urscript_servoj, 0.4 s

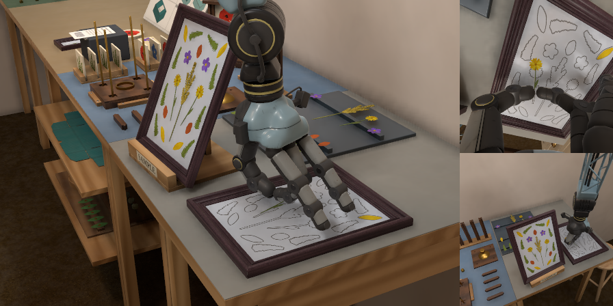R joints 11 46 -6 116 13 14 39, 633 -159 26, 7 -4 -100, 41 -91 6, 2, tips 0 -15 158, 30 119 162, 0 10 160, -30 118 162. Torso joints 618. Camera 252 -1013 560, 30 85 -44, 93 -36 -4
servoj([0.1845, 0.8001, -0.0961, 2.0270, 0.2244, 0.2411, 0.6819])
rq_move(252)
set_thumb([0.000, -0.015, 0.158])
set_index([0.030, 0.119, 0.162])
set_middle([0.000, 0.010, 0.160])
set_ring([-0.030, 0.118, 0.162])
set_torso([0.618])

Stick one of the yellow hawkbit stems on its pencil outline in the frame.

servoj([0.1904, 0.8226, -0.0849, 1.9523, 0.1570, 0.3649, 0.6047])
rq_move(224)
set_thumb([0.000, -0.022, 0.158])
set_index([0.030, 0.125, 0.157])
set_middle([0.000, 0.020, 0.160])
set_ring([-0.030, 0.124, 0.157])
